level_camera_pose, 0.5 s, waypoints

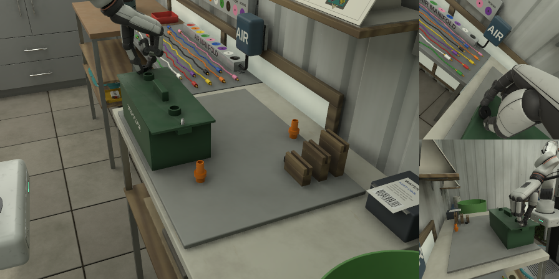R -193 450 1158, 0 100 0, 88 0 47, 4, tips 9 49 176, 33 87 179, 9 63 99, -14 59 88, -31 58 79. Base. Camera 612, 0 52 85, 100 0 0
R452613540500600500588500547004t500500500i500500500m500500500r500500500l500500500 B500500500

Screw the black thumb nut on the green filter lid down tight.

R451613539500600499588500547000t512495500i488502499
